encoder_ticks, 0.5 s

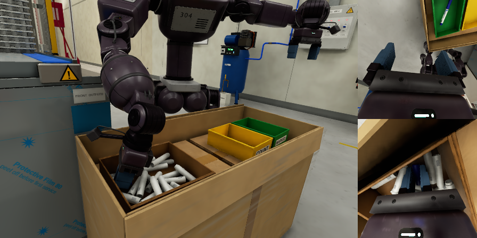R joints 95 42 -69 41 -125 68 -61, 843 -325 441, 0 -35 -94, -100 -4 1, 15. L joints 14 89 27 130 83 -88 43, 561 402 773, 0 0 -100, 0 -100 0, 94. Torso joints 24. Camera 1286 -299 754, -92 23 -32, 23 97 6
3130,2521,1261,2512,625,2821,1359,15,2213,3059,2359,3531,2994,1051,2540,94,24

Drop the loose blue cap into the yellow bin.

3147,2615,1267,2691,634,2911,1417,13,2213,3059,2358,3531,2994,1052,2540,94,24
